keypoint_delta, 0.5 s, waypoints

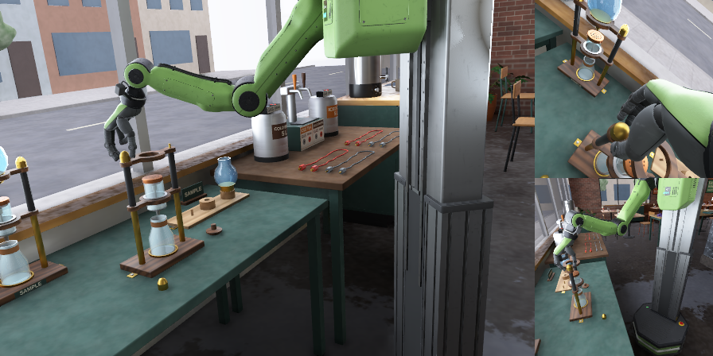R -403 250 1191, 13 98 -12, -89 17 42, 35, tips 15 22 124, 24 72 126, 6 72 126, -10 40 66. Base. Camera 595, -2 28 96, 100 7 0

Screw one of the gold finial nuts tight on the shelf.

R499508440508478657496490575t500500500i500500500m500500500r500500500 B500500500
